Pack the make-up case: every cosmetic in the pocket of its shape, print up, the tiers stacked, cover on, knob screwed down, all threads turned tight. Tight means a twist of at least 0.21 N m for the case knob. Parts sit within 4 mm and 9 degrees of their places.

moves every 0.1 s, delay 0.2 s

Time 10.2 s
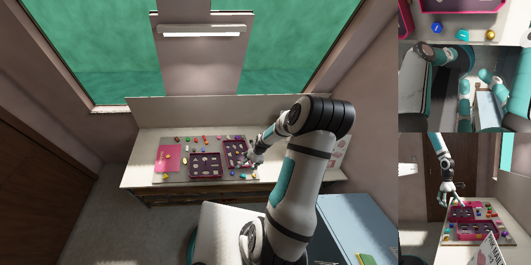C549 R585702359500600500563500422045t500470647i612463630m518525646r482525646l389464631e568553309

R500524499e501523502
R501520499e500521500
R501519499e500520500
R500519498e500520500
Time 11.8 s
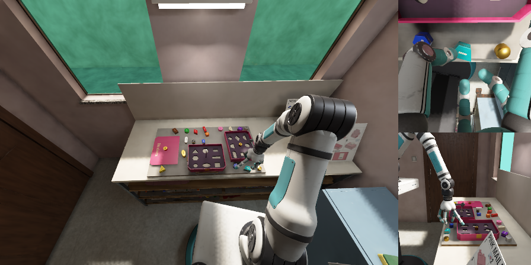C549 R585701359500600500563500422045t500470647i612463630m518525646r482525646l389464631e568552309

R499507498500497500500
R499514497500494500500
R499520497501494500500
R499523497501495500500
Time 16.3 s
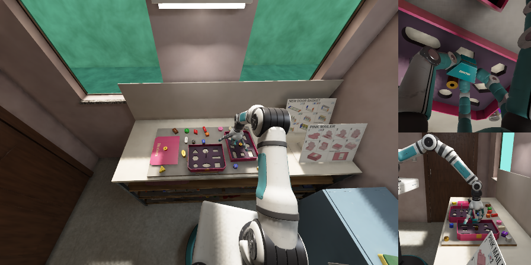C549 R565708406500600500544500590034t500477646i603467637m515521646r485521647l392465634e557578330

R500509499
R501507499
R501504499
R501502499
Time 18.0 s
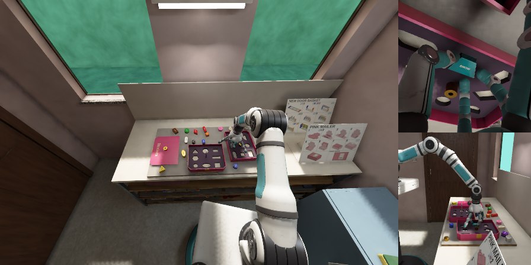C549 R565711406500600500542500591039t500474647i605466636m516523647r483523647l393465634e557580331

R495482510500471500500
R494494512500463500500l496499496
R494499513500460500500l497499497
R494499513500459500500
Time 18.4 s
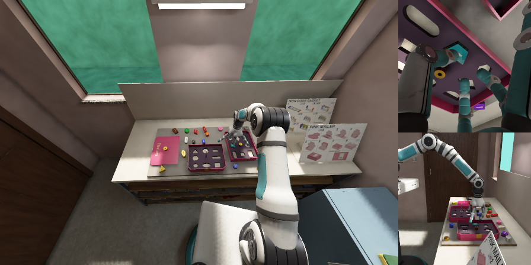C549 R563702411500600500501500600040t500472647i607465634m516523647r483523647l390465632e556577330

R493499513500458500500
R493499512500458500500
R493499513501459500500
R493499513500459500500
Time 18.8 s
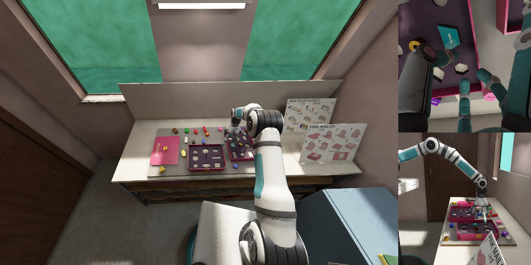C549 R560702416500600500447500585040t500472647i607466634m516523647r483523647l388464630e554580332

R494499514500459500500
R494499513500459500500
R494499511501462500500
R494498510501468500500
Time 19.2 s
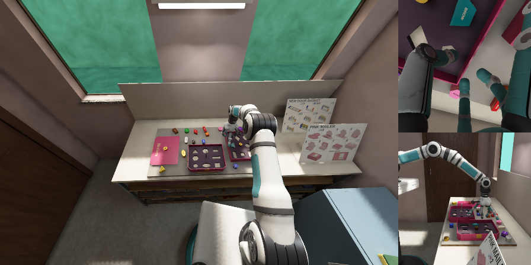C549 R557702422500600500407500537040t500472647i607466634m516523647r483523647l388464630e553586334

R497499506500479500500
R499499502500489500500
R500499500500495501500
hold
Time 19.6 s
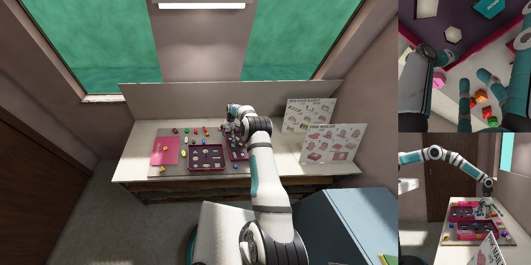C549 R555702426501600500400501497040t500472647i607466634m516523647r483523647l388464630e552591336

hold
hold
B506498500
B516496500
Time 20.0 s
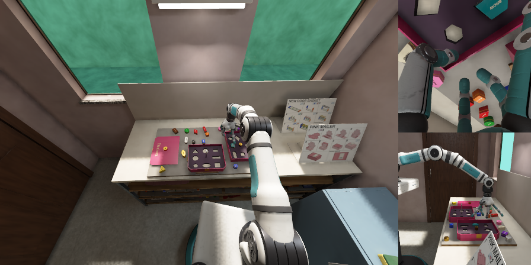C549 R555702427500600500400500494040t500472647i607466634m516523647r483523647l388464630e552592336

B526493500
B533491500
B538489501
B540489501
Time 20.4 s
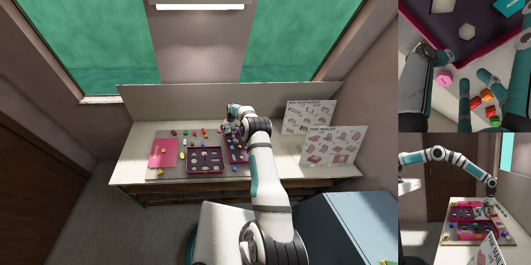C549 R555702427500600500400500494040t500472647i607466634m516523647r483523647l388464630e551592335

B537490500
B531492500
B523494500
B513496500
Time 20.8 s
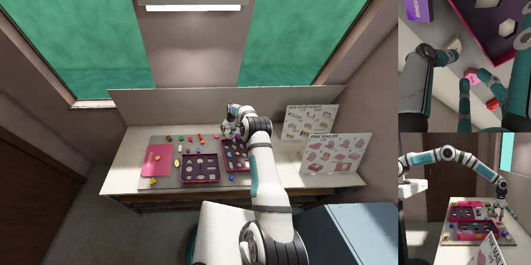C549 R555702426500600500400500494040t500472647i607466634m516523647r483523647l388464630e550592334

hold
hold
hold
hold
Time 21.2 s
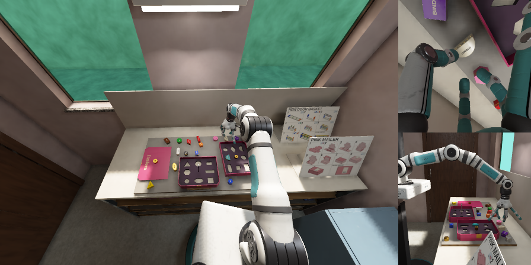C549 R554702426500600500400500494040t500472647i607466634m516523647r483523647l388464630e551591335

hold
hold
hold
hold
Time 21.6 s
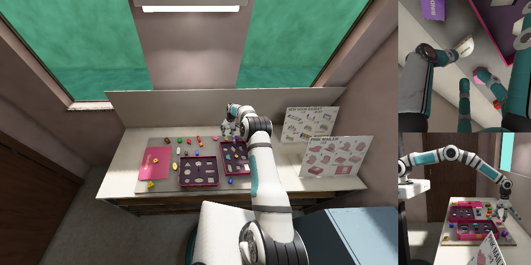C549 R555702426500600500400500494040t500472647i607466634m516523647r483523647l388464630e552592336

R501506498500501500500
R501513498
R502519498500501500500
R502521499
R501521498
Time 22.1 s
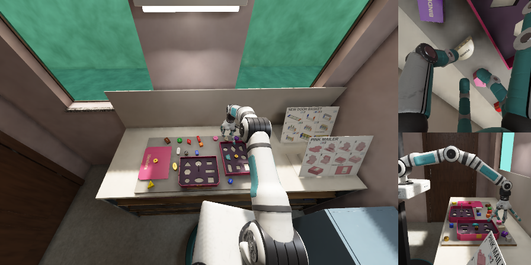C549 R555706426500600500400500495040t500472647i607466634m516523647r483523647l388464630e552595337

R500518499
R500513499
R501508498
R501502499
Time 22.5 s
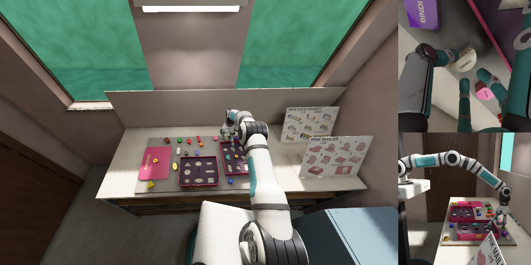C549 R555714426500600499400500495040t500472647i607466634m516523647r483523647l388464630e552601338

hold
R500499499
hold
Rt500502500i506498495m499498500r502498500
Rt500506500m497496500r504495500
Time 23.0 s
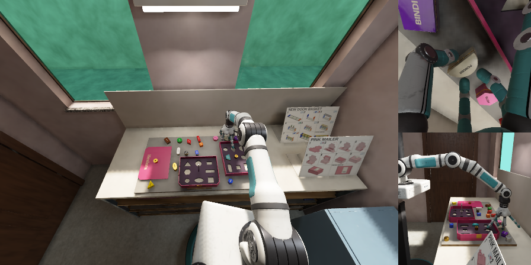C549 R555717426500600500400500495040t500472647i607466634m516523647r483523647l388464630e552602338

R501500499m497496500
Rt500506500m497496500r504495500
Rt500506500m497496500r504495500
Rt500506500m497496500r504495500
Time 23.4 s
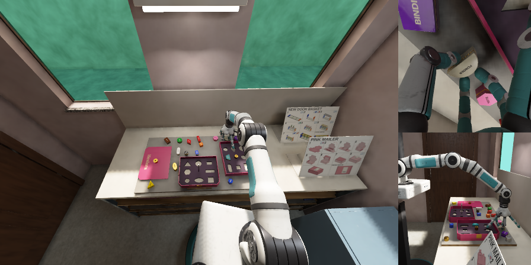C549 R555717426500600499400500495029t500478647i611464631m514519647r487519647l388464630e552603338

Rt500501499m497495499r501498499
Rt500504497i501499499m498497498r502496497l501500500
Rt500504497i499500501l504501503
Ri498500502m499499498r502497498l505501505
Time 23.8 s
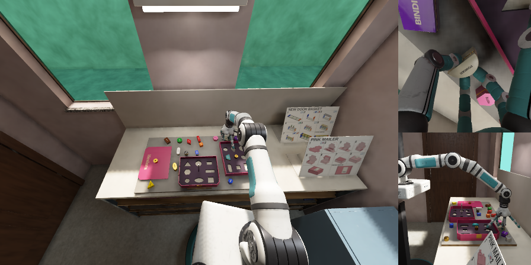C549 R555717426500600500400500495025t500479647i611464631m512516647r488517647l388464630e552603338

R501497498i497501502l503501503
R501487498i497501502l504501503
R504476496500501500500
R513467488500502499500i496501503l504501503
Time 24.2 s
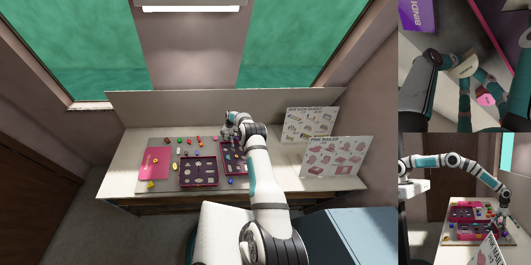C549 R555716426500600499400500495025t500480647i609465633m512517646r488517647l392465633e552602338

R523466477500502499500
R534477467500503498500
R542491459500503497500
R542498459500503497500
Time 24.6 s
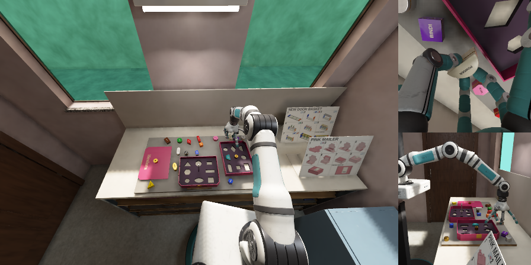C549 R565703417502600500400502499025t500480647i605466636m512517646r488517647l396466636e556583333

R537499464500503498500
R525500476499502498500
R513500487
R505500495500501499500
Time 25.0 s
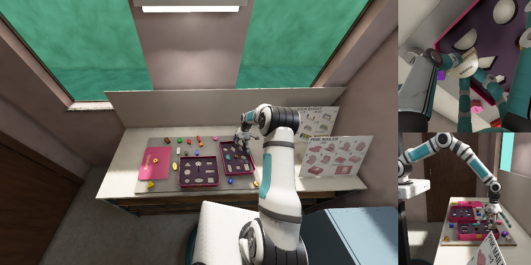C549 R580703402505600500400505503025t500480647i604466636m512517646r488517647l397466637e562573327

hold
hold
hold
R500503499500498500500
R501508499500497500500
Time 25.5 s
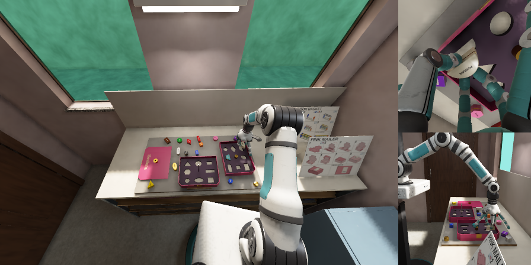C549 R581703401506600500400506504025t500480647i604466636m512517646r488517647l397466637e563572326

R501511499500498500500
R501513499500498500500
R500513499
R500511499m500498500
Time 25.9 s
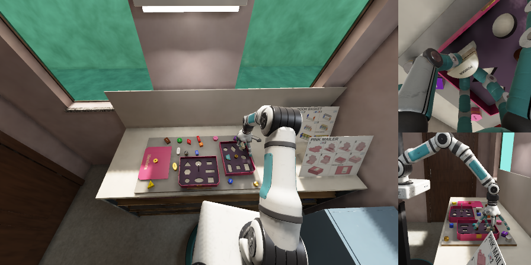C549 R581706401506600500400506501025t500480647i604466636m512517646r488517647l397466637e563574328

R500509499
R501507500
R501505499
R501503498
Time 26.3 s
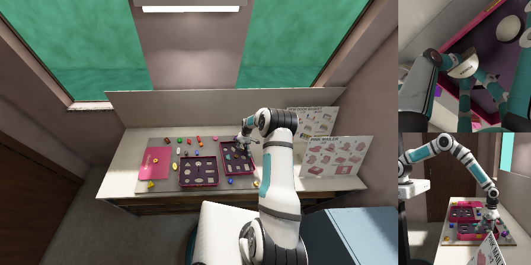C549 R581712401506600500400506500025t500480647i604466636m513517647r488517647l397466637e563578329

hold
R500499499
hold
hold
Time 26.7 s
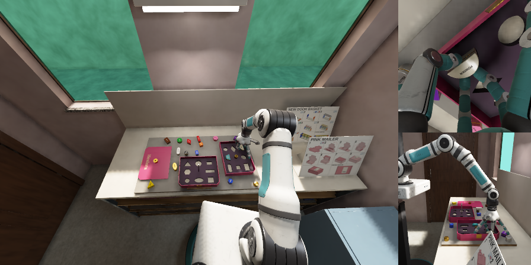C549 R581714401506600500400506500025t500480647i604466636m513517647r488517647l397466637e564579330

Rt500503499m499498499r501498499
Rt500501500m500499500r500499500
Rt500499500m500501500r500501500
Rm501501500
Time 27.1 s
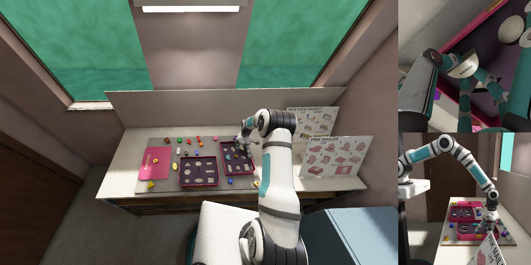C549 R581714401506600500400506500025t500480647i604466636m513517647r488517647l397466637e564579330

Rt500499500m501501500r499501500
Rt500499500m501501500r499501500
Rt500498500m501502500r498502500
Ri502499499m501501500l498499498
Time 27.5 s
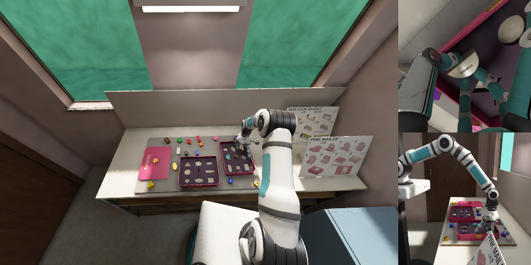C549 R581714401506600500400506500028t500478647i604466636m514518647r487518647l397466637e564579330

Ri505499496m500501500r499501500l494498496
Ri506498495l493498494
Ri505499496l493498495
Ri507498494
Ri504499496l497499497
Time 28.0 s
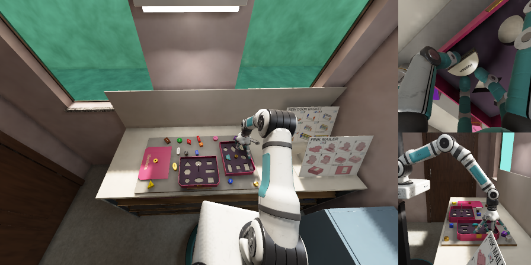C549 R581714401506600500400506500032t500477647i607465634m514519647r486520647l391464633e564579330

Ri502499498
Ri502499498
R501498499
R501491499i502499498
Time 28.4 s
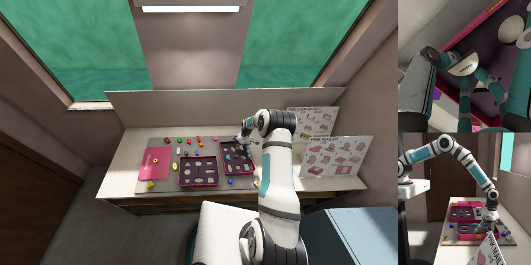C549 R581714401506600500400506500032t500477647i610464632m514519647r486520647l388463630e564579330

R502481502
R505472510500500501500
R509468520500499502500
R514478533500499503500
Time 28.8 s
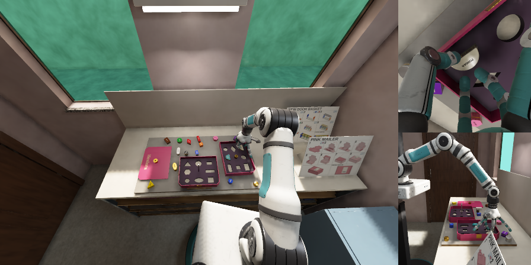C549 R582708402506600500400506500032t500477647i613463629m514519647r486520647l388463629e564577329

R517491542500499503500
R517499541500499503500
R515499536500499502500
R511498526501499501500
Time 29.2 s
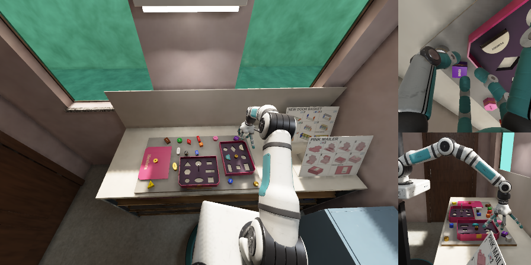C549 R588701418502600499400502498032t500477647i613463629m514520647r486520647l388463629e566584331

R506498514501499501500
R503498506
hold
hold
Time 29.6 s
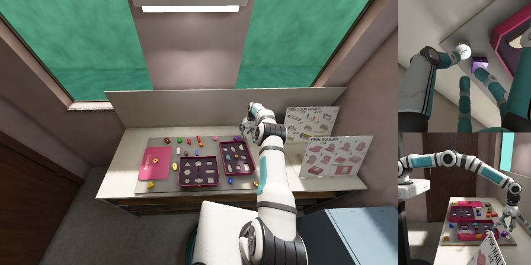C549 R592701428500600499400500497032t500477647i613463629m514520647r486520647l388463629e569600335

hold
R501501499t500499500r499500500
R501504500t500495500m502503500r497503500
R500509499t500493500m504505500r496505500
R500514499
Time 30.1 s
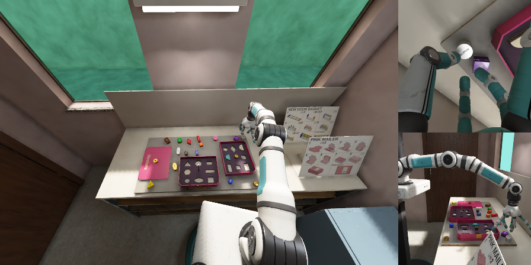C549 R592701428500600500400500497032t500477647i613463629m514520647r486520647l388463629e569602336

R500517499
R500519499
R500519499
R500517498
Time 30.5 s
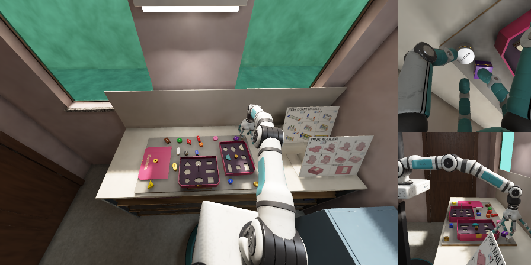C549 R592707428500600499400500497044t500470647i613463629m518524647r482524647l388463629e569607336

R500512498
R500507499
R501503499
hold
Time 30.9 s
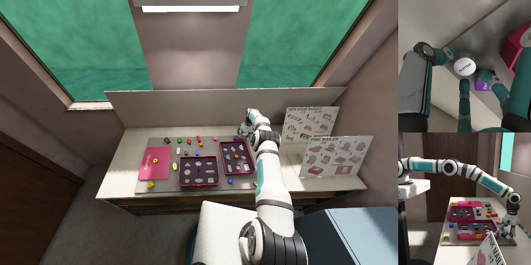C549 R592715428500600499400500497045t500470647i613463629m518524647r482524647l388463629e569614337

hold
R500499498
hold
Rt500503500m498498500r502498500
R500499498t500506500m496495500r504495500
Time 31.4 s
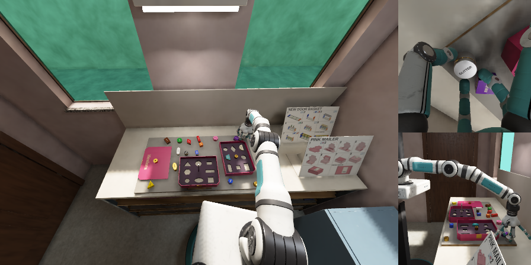C549 R592716428500600499400500497045t500470647i613463629m518524647r482524647l388463629e569614337

hold
R500499498t500506499m496495499r504495499
Rt500506499m496495499r504495499
Rt500502499m499498499r501498499
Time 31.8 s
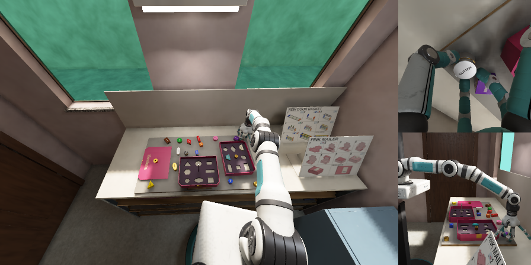C549 R592716428500600500400500497035t500475647i613463629m515521647r485521647l388463629e569614337

Rt500503498i498501501m498497498r502497498l502501502
Ri497501503l503501503
R500497498t500504498i497501503
R500488498501501500500i494502505m498498499l504501504
R500478496501502500500i497501503l505502504
R499471488500506500500l506502505
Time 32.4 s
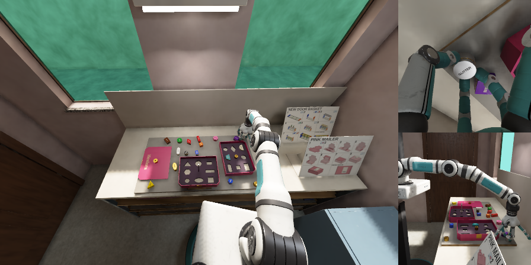C549 R592716428500600500400500497032t500475647i611464631m514519646r486519647l390464631e569613337

R497469478499510500500i498501501l503501503
R495475469500514500500i500501500l502501502
R493488459500519500500
R492496453499522501500i498501502l499500499
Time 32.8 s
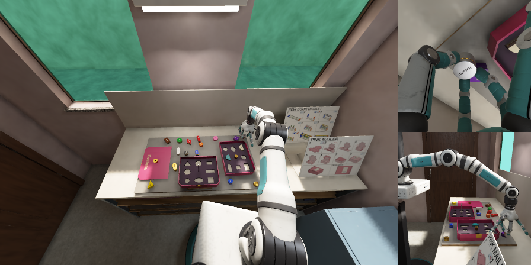C549 R591705423500600500400500506032t500476647i607465634m514520647r486519647l395466636e569596334

R491499447499525501500
R490500442499527500500i497500502l499500499
R490500443499526500500i500499499l501500501
R491500448499524500500
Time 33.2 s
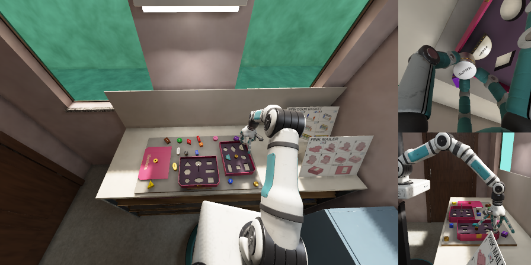C549 R587702404500600500408499538032t500476647i606466636m514520647r486519647l395466636e568575326

R494500463499517500500i499500500l502500501
R497501480500509500500i499501501m499497499l499499499
R499501492
R500499497499501501500l500501500
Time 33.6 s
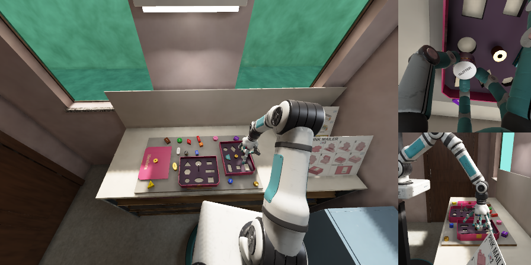C549 R583702383500600500426500568032t500476647i605466636m514520647r486519647l395466636e566562319

Rr501498499l500501500
hold
R501500499m498498499l501500501
R501503499
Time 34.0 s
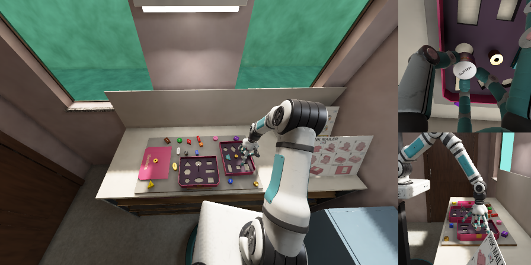C549 R583702381499600500429500570032t500476647i604467637m515519647r486519646l395466636e566561318

R500507499
R500511499l499499499
R501514499
R501513500
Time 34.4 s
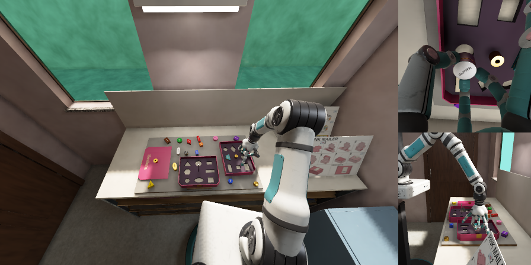C549 R583704381499600500429500570033t500476647i603467637m514520647r486520647l396466637e566562319

R500512499
R500510499
R500508499
R501506499
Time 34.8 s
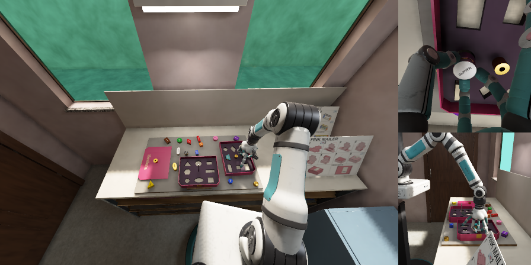C549 R583711381499600500429500570033t500476647i603467637m514520647r486520647l394465635e567567322

R501503499
R500501499
hold
hold
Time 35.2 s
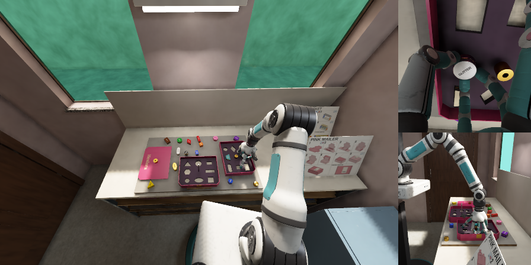C549 R583714381499600500429500570033t500476647i603467637m514520647r486520647l394465635e568568323

R501499499
Rt500503499
Rt500501500m499499500r501499500
R500500499t500499500m500501500r500501500
hold
Rm501501500r499501500
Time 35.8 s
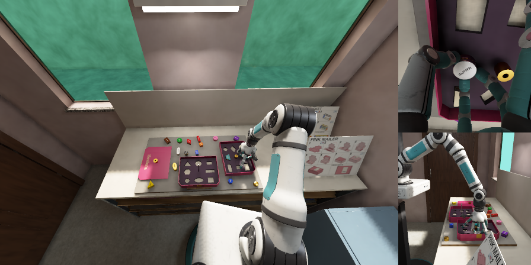C549 R583714381499600500429500570033t500475647i603467637m514520647r486520647l394465635e568568323

Rt500499500m501501500r499501500
R501498499t500497500m502502500r498502500
R501491499t500494500i502499498m504505500r496505500l498500499
R500481501t500493500i506498496m504506500r496506500l496499496
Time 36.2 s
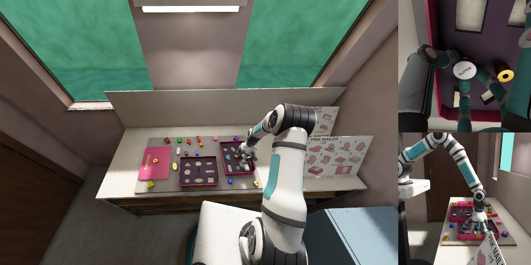C549 R583714381499600500429500570036t500474647i603467637m515521647r485521647l394465635e568569323

R499473511i507498494l495499496
R497470522500499500500i507498495
R495479538500497500500
R493492551500496500500i503499497l496499496
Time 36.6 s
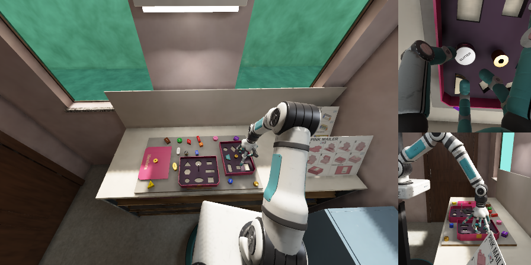C549 R582705385499600500429500570049t500467647i609465633m519527647r481526647l392465634e567565321

R492499557500497500500
R493499557501497500500l498499498
R493499553501497500500l497499497
R494499547501497500500
